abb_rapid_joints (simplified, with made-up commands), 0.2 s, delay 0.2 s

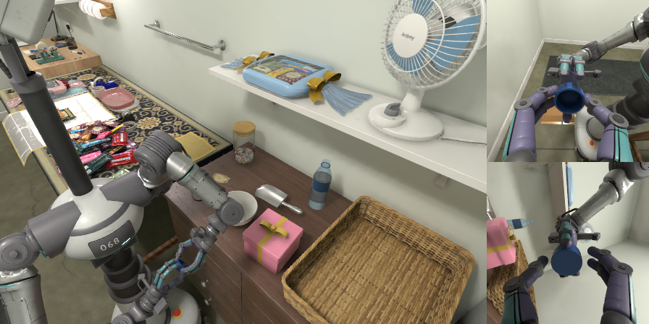R joints 40 21 125 105 -17 -26 -106, 301 88 197, 3 88 47, -1 -47 88, 44, tips 0 -28 96, 8 27 97, -8 27 96. L joints 150 -9 -20 112 72 -90 -55, 302 95 201, -3 -88 -47, -100 3 0, 26, tips 0 21 96, 8 -15 97, -8 -16 97. Torso joints 228. Camera 665 -44 807, -56 54 -63, 69 72 0
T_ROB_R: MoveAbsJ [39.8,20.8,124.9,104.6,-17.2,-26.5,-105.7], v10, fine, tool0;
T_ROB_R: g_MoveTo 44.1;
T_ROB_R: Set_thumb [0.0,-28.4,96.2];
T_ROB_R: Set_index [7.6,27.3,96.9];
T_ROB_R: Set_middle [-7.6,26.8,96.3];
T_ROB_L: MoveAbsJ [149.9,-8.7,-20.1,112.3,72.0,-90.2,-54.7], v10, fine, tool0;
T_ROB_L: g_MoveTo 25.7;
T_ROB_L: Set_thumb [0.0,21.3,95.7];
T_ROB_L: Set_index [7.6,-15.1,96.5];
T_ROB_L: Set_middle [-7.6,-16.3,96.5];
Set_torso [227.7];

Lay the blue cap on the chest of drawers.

T_ROB_R: MoveAbsJ [38.4,22.7,125.8,105.4,-16.9,-28.0,-106.0], v50, fine, tool0;
T_ROB_R: Set_thumb [0.0,-28.6,96.2];
T_ROB_R: Set_index [7.6,27.9,96.4];
T_ROB_R: Set_middle [-7.6,27.2,96.3];
T_ROB_L: MoveAbsJ [150.5,-7.8,-21.6,112.0,70.1,-90.8,-54.6], v50, fine, tool0;
T_ROB_L: g_MoveTo 10.7;
T_ROB_L: Set_thumb [0.0,7.2,91.4];
T_ROB_L: Set_index [7.6,-4.5,92.8];
T_ROB_L: Set_middle [-7.6,-4.6,92.7];
